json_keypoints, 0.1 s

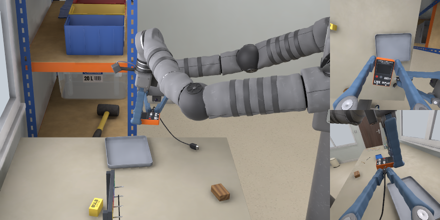R 620 -18 160, -22 96 -17, 98 22 0, 9. L 648 55 175, 14 4 -99, 26 -97 0, 54. Camera 99 1552 984, 26 -86 -44, -95 -30 3
{"right": {"points": [646.3, -132.8, 180.7, 606.2, -20.7, 159.7, 634.5, -14.3, 159.8]}, "left": {"points": [631.1, 50.7, 293.5, 657.9, 19.7, 174.8, 638.8, 91.0, 174.8]}}

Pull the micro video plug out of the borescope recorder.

{"right": {"points": [647.2, -127.4, 180.6, 609.9, -14.9, 159.5, 629.4, -10.2, 159.6]}, "left": {"points": [630.1, 50.8, 293.4, 654.6, 25.1, 174.7, 640.1, 85.1, 174.8]}}
